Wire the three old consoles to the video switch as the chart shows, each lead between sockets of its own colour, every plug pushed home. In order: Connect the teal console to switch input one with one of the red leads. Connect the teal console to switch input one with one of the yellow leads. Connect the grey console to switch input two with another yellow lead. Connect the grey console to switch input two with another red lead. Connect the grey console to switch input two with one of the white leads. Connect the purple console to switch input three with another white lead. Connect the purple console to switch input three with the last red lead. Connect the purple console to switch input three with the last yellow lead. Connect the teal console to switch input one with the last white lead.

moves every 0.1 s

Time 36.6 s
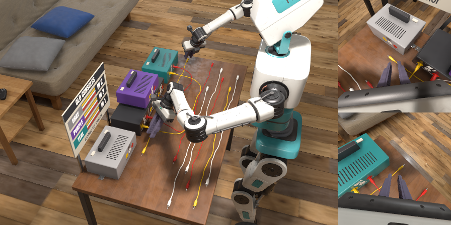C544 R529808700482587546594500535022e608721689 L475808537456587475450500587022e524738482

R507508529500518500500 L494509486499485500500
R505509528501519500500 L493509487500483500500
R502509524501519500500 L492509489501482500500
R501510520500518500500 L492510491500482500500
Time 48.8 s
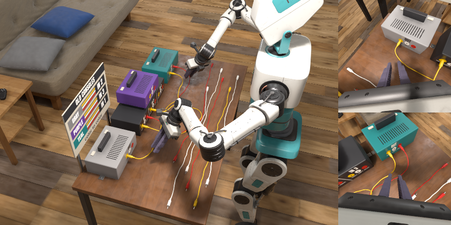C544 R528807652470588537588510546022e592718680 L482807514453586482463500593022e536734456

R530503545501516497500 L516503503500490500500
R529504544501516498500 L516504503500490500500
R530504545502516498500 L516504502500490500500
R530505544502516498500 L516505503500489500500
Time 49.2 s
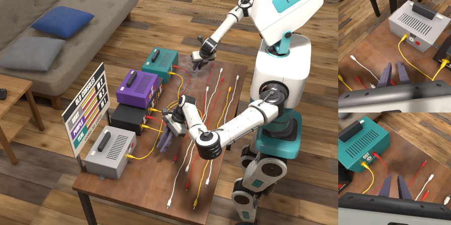C544 R541808672483588544597507524022e605719687 L489808516456586475449499586022e534736460

R530505544501516498500 L517506503500489499500
R530506543501516498500e527501510 L517507502500488499500
R530508542501516498500e523501507 L517507502500487500500
R530509540501516498500 L517508502500485500500
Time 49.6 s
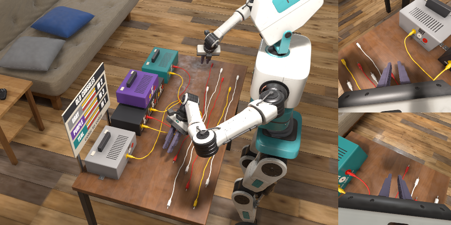C544 R555811691497588548600504500022e617721692 L496811516462586467434499575022e531739465

R527509534501515498500 L517510501500483500500
R524509526501514498500 L514509500500482500500
R518508518501513498500 L512509499500482499500
R513507511501512498500 L509508499500482499500e495503513
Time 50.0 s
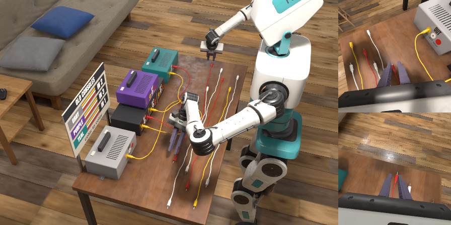C544 R566815703510587548597501478022e622723693 L503815516472587458417499555022e529743471

R508506505501510499500 L506506500500483500500e494496512
R505504501501508499500 L504504500500484500500e494493511
R503502500501505499500 L503502500500488500500e496494506
L501501499
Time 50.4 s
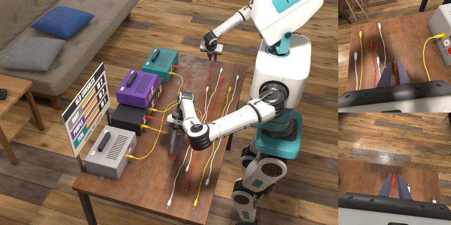C544 R568817704517587547594500467022e620723693 L505817516482586453407500536022e527741476

hold
hold
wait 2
R499500500
hold
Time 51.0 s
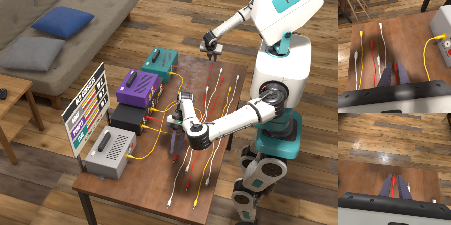C544 R568817704517586547594500466022e620723692 L505817516483586453406500534022e527741476

R499500500
hold
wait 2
R499507499500499500500 L500507501500502500500
R499515497499498501500 L500514502500504500500
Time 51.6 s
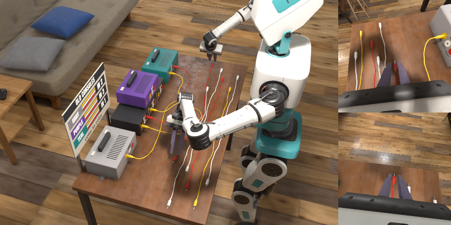C544 R568818704517586547594500466022e619724692 L505818516482587453406499535022e527742476

R499520497499498501500 L500519502500505499500
R500520498500498500500 L500520502500505499500
R499516499e497510499 L500516501500503500500
R500510499e502511500 L500510500
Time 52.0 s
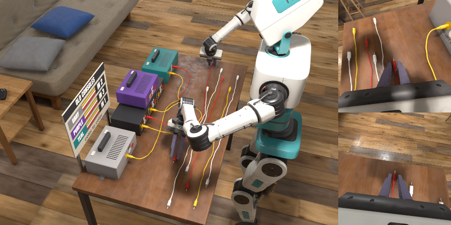C544 R567826703516587547595500469022e617727692 L505826517480587454409500541022e527745477

R500504500e501506500
L500501500
hold
R500500500500500500478 L500500500500500500478
hold
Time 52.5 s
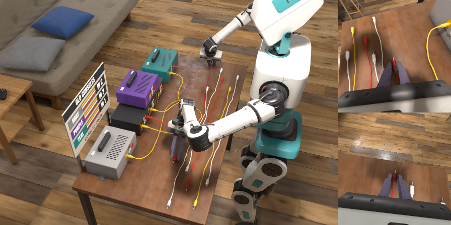C544 R568827703516587547595500469021e617729692 L505827517480587454409500541022e527746477

hold
hold
hold
hold
